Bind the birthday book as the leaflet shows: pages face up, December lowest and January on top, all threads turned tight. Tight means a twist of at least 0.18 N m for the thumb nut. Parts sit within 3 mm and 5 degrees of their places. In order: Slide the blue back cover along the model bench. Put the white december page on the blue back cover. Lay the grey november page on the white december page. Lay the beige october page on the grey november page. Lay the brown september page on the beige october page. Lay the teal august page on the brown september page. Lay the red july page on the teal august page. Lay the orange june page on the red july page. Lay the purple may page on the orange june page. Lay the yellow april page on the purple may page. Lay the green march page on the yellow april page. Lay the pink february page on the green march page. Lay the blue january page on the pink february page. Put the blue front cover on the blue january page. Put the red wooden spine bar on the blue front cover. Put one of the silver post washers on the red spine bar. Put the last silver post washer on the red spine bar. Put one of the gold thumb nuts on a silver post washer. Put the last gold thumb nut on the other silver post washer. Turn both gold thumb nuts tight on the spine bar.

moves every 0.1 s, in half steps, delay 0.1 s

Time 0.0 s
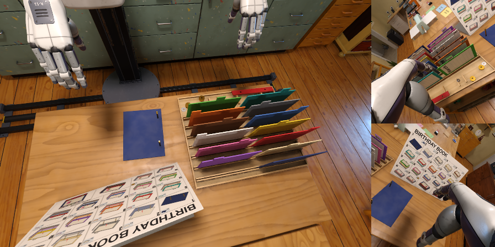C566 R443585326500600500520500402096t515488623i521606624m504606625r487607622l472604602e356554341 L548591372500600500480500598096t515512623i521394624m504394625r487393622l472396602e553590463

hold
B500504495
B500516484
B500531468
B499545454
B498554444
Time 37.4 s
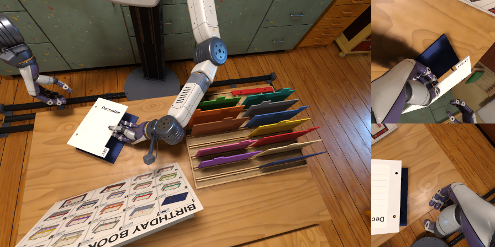C566 R403637334561579510441553438031t515524624i521570625m504570625r487571621l473573609e331599404 L447642306405492530512401511000t517457623i522443623m505445622r488442621l473440609e532616369

L506540503
L506540503
hold
L505508492502500500500
R505504492
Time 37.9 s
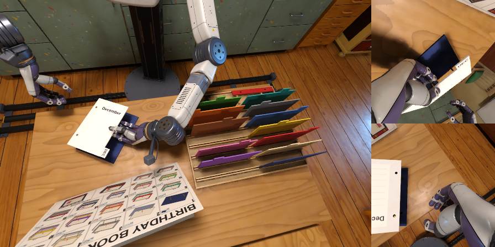C566 R403637335561579510441553438031t515524624i521570625m504570625r487571621l473573609e331599404 L448643306405492530512401511000t517457623i522443623m505445622r488442621l473440609e532616369

hold
hold
R501502494
hold
L504520500
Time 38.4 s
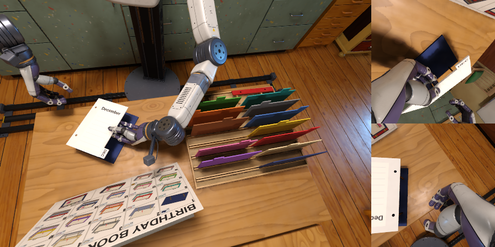C566 R403637334561579510441553438031t515524624i521570625m504570625r487571621l473573609e331599404 L448641305405492530512401512000t517457623i522443623m505445622r488442621l473440609e532615369

L504524502506500501500
L505528506
L505536506508500501500
L506540503
L506544503
L506542503
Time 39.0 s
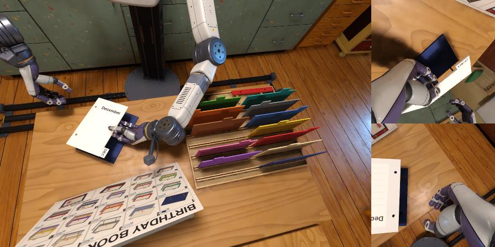C566 R402637335561579510441553438031t515524624i521570625m504570625r487571621l473573609e331599404 L448642305405491530513402511000t517457623i522443623m505445622r488442621l473440609e531616369

L505508490502500502500
hold
L505512493502500500500
hold
hold
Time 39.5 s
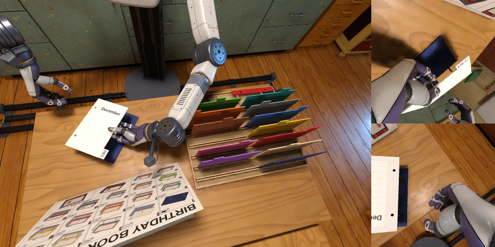C566 R403637334561579510441553438031t515524624i521570625m504570625r487571621l473573609e331599404 L448641304405491530514402513000t517457623i522443623m505445622r488442621l473440609e531615369

L504522504506500499500
L505528506508500499500
L505536508510500499500
L505542508
L507544505508498499500
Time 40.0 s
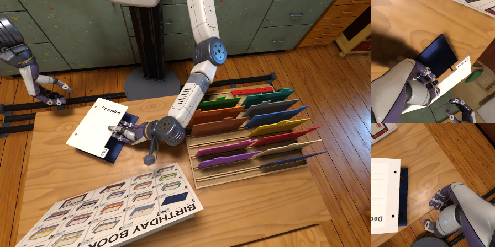C566 R403637335561579510441553438031t515524624i521570625m504570625r487571621l473573609e331599404 L448641305405491530513402512000t517457623i522443623m505445622r488442621l473440609e531616369

L506544503
L506542503
hold
hold
L508540505510502497500
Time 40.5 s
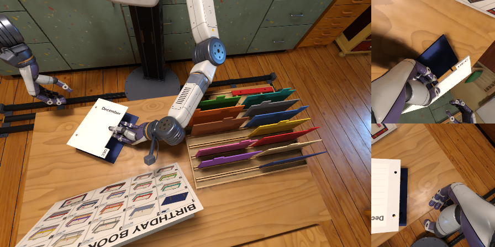C566 R402637335561579510441553438031t515524624i521570625m504570625r487571621l473573609e331599404 L447643305405491530513402512000t517457623i522443623m505445622r488442621l473440609e531616369

L509542507512502497500
L509546507
L507548505
L507552505
L507550505
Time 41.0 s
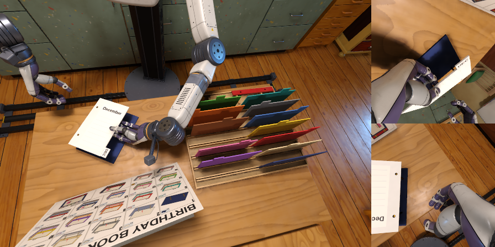C566 R402637335561579509442553438031t515524624i521570625m504570625r487571621l473573609e331599404 L448644306405491530512401510000t517457623i522443623m505445622r488442621l473440609e531616369

hold
L506546503
hold
L507544505510500497500
hold
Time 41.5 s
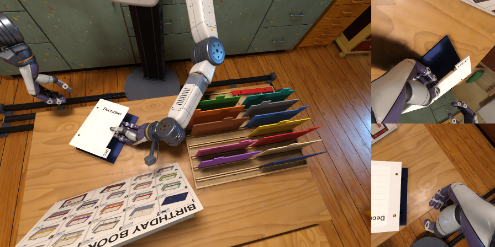C566 R402637335561579509442552438031t515524624i521570625m504570625r487571621l473573609e331599404 L448645306405491530512401510000t517457623i522443623m505445622r488442621l473440609e530616369

hold
hold
L507546505508500495500
L505554506505500490500
L503562506500500482500
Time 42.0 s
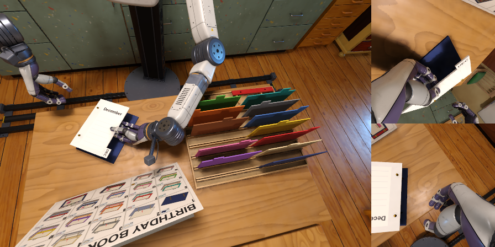C566 R402637335561579509441553438031t515524624i521570625m504570625r487571621l473573609e331599404 L448646306405494530510401510000t517457623i522443623m505445622r488442621l473440609e531616369

L501566506498502476500
L501560506500502478500
L499552506500502482500
Lm500502498r499497501
Li499508496r498493503
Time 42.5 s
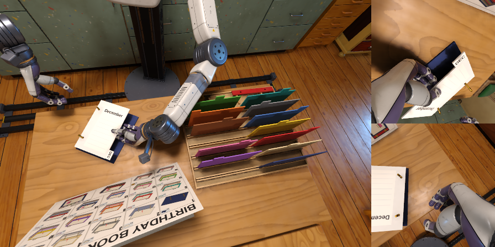C566 R403637334560579510441552438031t515524624i521570625m504570625r487571621l473573609e331599404 L448652306405510530494401515000t518461624i522447622m505451621r488447620l473440609e531615368

Li499508496r498490503
Lr498490503
Li499509496r498492502
Lt500487495i500506497m500500499r499495501
Lt500496499i500502499m500500499r500499500
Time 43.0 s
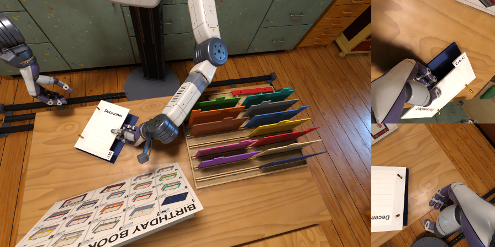C566 R403637334560579510441553438031t515524624i521570625m504570625r487571621l473573609e331599404 L447652306405511530493401515000t518461624i521447621m505452622r488445622l473440609e531614368

L503540508t500501500i500498500m500499500l500499500
L503536508t500502500i500496501m500495501r500495500l500496500
L505534508t499504499i500493501m500490501r500495500l500494500
L508532505t497508499i500488503m500482503r499479502l500491500
L518532500504500502500t496509499i500491503m499478504r499477502
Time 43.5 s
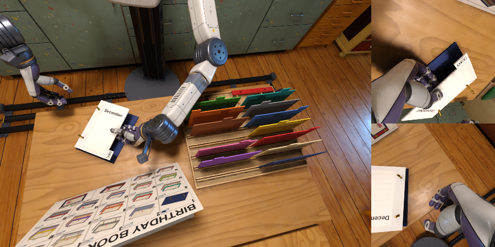C566 R403637334560579510441553438031t515524624i521570625m504570625r487571621l473573609e331599404 L447652306406512531492401515004t519468624i522443622m505455619r489450619l473435609e531614368

L536532493502500498500i500494502m499476505r499476502
L555530483499502490500t498502500i499497501m498471505r499479501
L570514478496506480500m498471505r499482500
L566486480493508470500t500498500m498475503r499485500
L567450486489510463500m498480502r499492500e536438481
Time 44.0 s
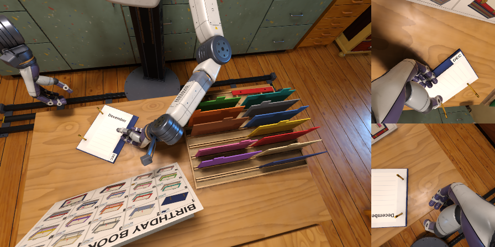C566 R403637334561579510441553439031t515524624i521570625m504570625r487571621l473573609e331599404 L456651304408523533482403517027t515475624i521433625m504432624r488425621l473430609e534611367

L562414495485514461500i500499500r500505501e538424481
L569396504482516459500m501509500r500509501e543420486
L581400513484516459500m502515500r500510501e548424494
L594412516485516461500
L604422517483518461500m500507499
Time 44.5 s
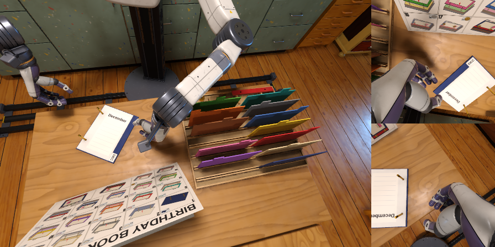C566 R403637334561579510441553439031t515524624i521570625m504570625r487571621l473573609e331599404 L475631305427557537452418533028t515474624i521432625m504428626r487430622l473430609e544593363

L608434520483520463500
L613442524483520465500m500501500
L615452526481520470500
L617460526481522472500
L619468528482522474500e571470556
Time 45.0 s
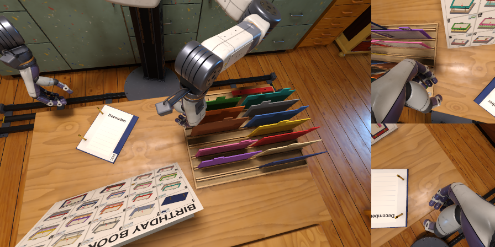C566 R403637333561579510441553439031t515524624i521570625m504570625r487571621l473573609e331599404 L505616310454582535438442553026t515474624i521432625m504432625r487432622l473430609e560581370

L621472529482522476500e572470564
L621478529480524478500
L623482529480524480500
L623488529480524482500
L623492529482526483500
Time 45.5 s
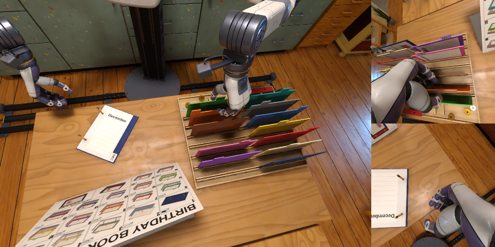C566 R403637333561579510441553439031t515524624i521570625m504570625r487571621l473573609e331599404 L537610318479594527442466574026t515474624i521432625m504432625r487432622l473430609e578575388

L623496529483528485500
L625500529481528488500
L625506529481528490500
L627512529483530491500
L625518529484530495500
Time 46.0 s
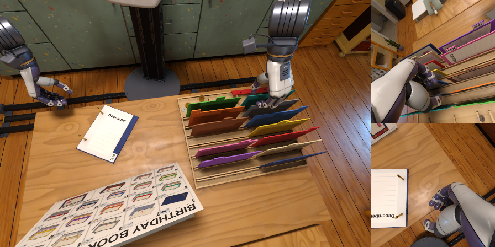C566 R403637333561579510441553439031t515524624i521570625m504570625r487571621l473573609e331599404 L569610325495599514459485590026t515474624i521432625m504432625r487432622l473430609e591572414

L619526528486530495500
L598538523488524497500
L572546516492518499500
L541542508494510501500
L516532503
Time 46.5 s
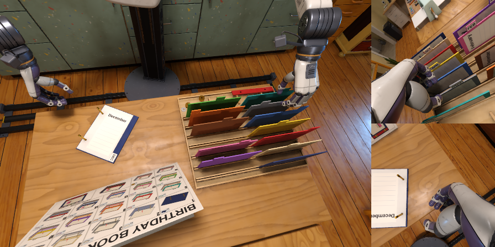C566 R403637334561579510441553439031t515524624i521570625m504570625r487571621l473573609e331599404 L594619330500600505480495598026t515474624i521432625m504432625r487432622l473430609e594566434

L504516502500502500500
hold
hold
L498504500t500501501m500501500r500502500l500501500
L496516502496500498500t500497501i500504501m500505500r500506500l500505500e503508508
L496532504494498499500t500496500i500504500m500505500e501506512
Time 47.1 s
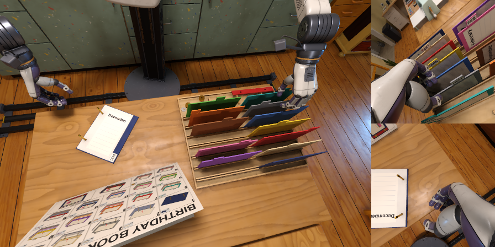C566 R403638333560579510441553439031t515524624i521570625m504570625r487571621l473573609e331599404 L595622331500600504481496598026t515474624i521432625m504432625r487432622l473430609e594566435

L494540505492498501500t500494500i500505500m500505500l500504500e499498510
L495542507t500495499i500503499m500501499e501496506
L496532504t501487496i500506498m500503498
L498516500t500496499i500503500m500502500
Lt501491497i500505499m500504500
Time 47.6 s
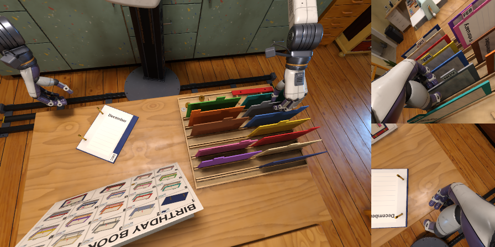C566 R403637333561579510441553439031t515524624i521570625m504570625r487571621l473573609e331599404 L594630332500600500480500598012t516465623i521439625m504438624r487438622l473435609e594566437

Lt501487495i500508498m500505499
Lt499506502i500497501m500498501
Lt499511504
Lt498513504i500494501m500496501
Lt503483496i500511496m500511495r500505500l500505500
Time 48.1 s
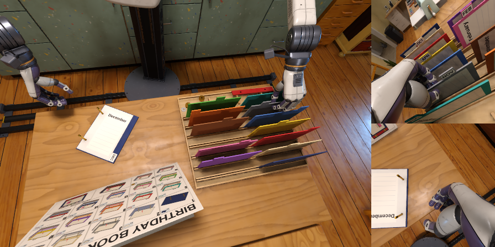C566 R403638333560579510441553439031t515524624i521570625m504570625r487571621l473573609e331599404 L594631332500600500480500598009t515464623i521440625m504439625r487438622l473435609e594566437

Lt504478493i500511496m500511495
Lt504478492i500511496m501511495
Lt504476488i499511495m501510494
Lt504474486
hold
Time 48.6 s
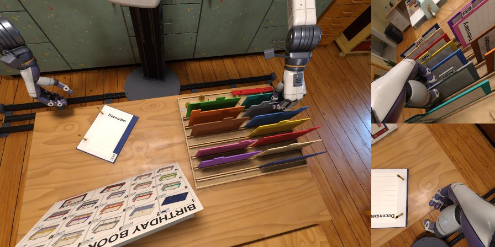C566 R403638333560579510441553439031t515524624i521570625m504570625r487571621l473573609e331599404 L594631332500600500480500598000t517458623i521445623m505445623r487443622l473440609e594566437

Li500511495
hold
Lt504476487
hold
hold
L500486500
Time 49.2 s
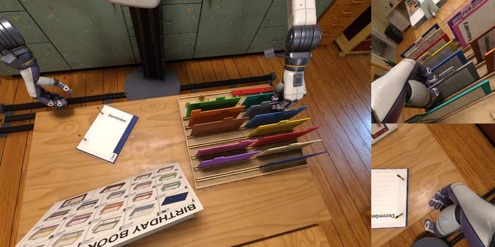C566 R403638333560579510441553439031t515524624i521570625m504570625r487571621l473573609e331599404 L594631332500600500480500598000t517457622i523445623m504444623r487443622l473440609e594566437

L500468500
L500438500
L500410502
L500384502
L496370500
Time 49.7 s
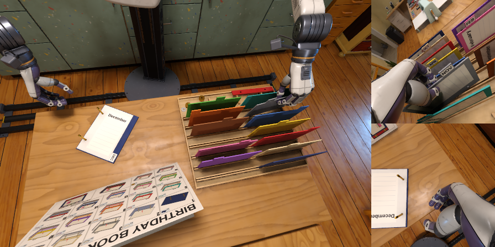C566 R403638333560579510441553439031t515524624i521570625m504570625r487571621l473573609e331599404 L594620332500600500480500598000t518456622i523444624m504445622r487443622l473440609e594566438

L482372498500498500500
L461384493502496500500
L422420485504490502500
L386458478508484501500
L365488474512476503500
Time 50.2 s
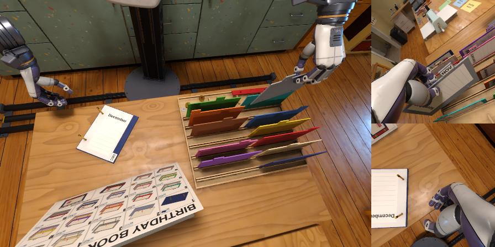C566 R403637334560579510441553439031t515524624i521570625m504570625r487571621l473573609e331599404 L586590331500600500477499597000t518456622i523443624m504445622r487443622l473440609e594567432

L361500472515470507500
Re500500500 L363506472517468509500e465514377
L365510474519470510500
L363512474521470512500
L365518474521472514500
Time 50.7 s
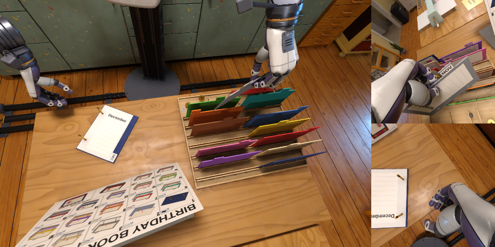C566 R403638333560579510441553439031t515524624i521570625m504570625r487571621l473573609e331599404 L552590324492599512454486588000t518456622i523443624m504445622r487443622l473440609e588571404

L365522474522474518500e433496398
Re500498500 L367524476522474520500e436472417
Re500500500 L369522475520474522500e437462429
L371524477520476524500e432480432
L371528475520478526500e430504438
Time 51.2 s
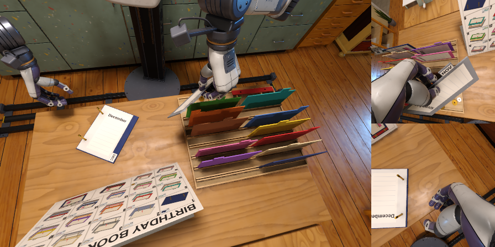C566 R403638333560579510441553439031t515524624i521570625m504570625r487571621l473573609e331599404 L517595318472593526439462570000t518456622i523443624m504445622r487443622l473440609e571567379

L373534475521478528500e429520442
L373538475519480532500e431528450
L373540477519480534500
L378550479517482537500
L378556479518482541500
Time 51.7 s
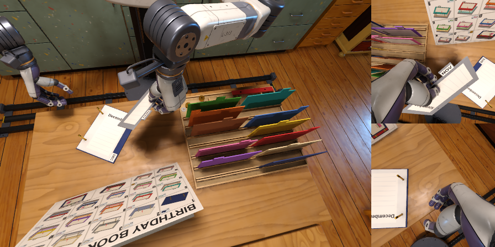C566 R403638333560579510441553439031t515524624i521570625m504570625r487571621l473573609e331599404 L483603312445576533441436549000t518456622i523443624m504445622r487443622l473440609e553572364

L386568480518484543500
L394580481516484543500
L414592484516486545500
L435600488514486547500
L463594493512488545500
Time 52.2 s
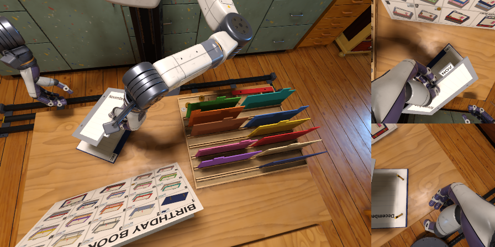C566 R403638333560579510441553439031t515524624i521570625m504570625r487571621l473573609e331599404 L453620307417545534464412530000t518456622i523443624m504445622r487443622l473440609e539589360

L484580497510490541500
L498556498507492532500
L502536498504494520500
L502516500
hold
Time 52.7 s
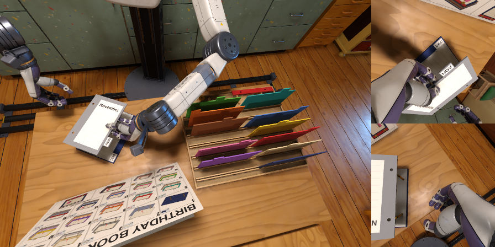C566 R403638333560579510441553439031t515524624i521570625m504570625r487571621l473573609e331599404 L447637306406515529491403520000t519456622i523443624m504445622r487443622l473440609e538606366

hold
hold
L500506500
L498512500500502500500
L498520502500502498500
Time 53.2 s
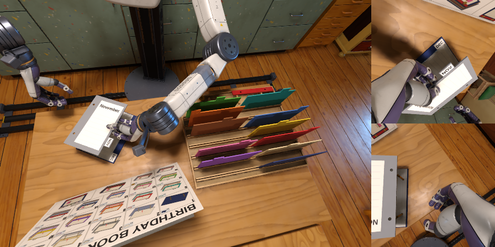C566 R403638333560579510441553439031t515524624i521570625m504570625r487571621l473573609e331599404 L448637306405514529492403521000t519456622i523443624m504445622r487443622l473440609e538607366

L498524502500502496500
L498528502
L500526502500502498500
L500520502
L500512500
